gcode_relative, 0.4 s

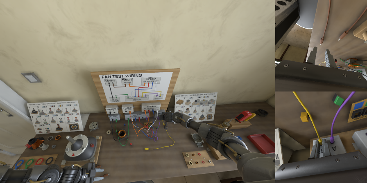R 626 -285 64, 54 0 -84, -1 100 0, 11. L 236 223 63, 8 -57 -82, 99 14 0, 28. Base. Camera 135 -6 863, 74 -6 -67, -7 -100 0

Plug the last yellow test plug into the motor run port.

T1 G91 G1 X-2.2 Y-0.8 Z-0.8 A0.2 B-0.2 C-0.2 S27.7
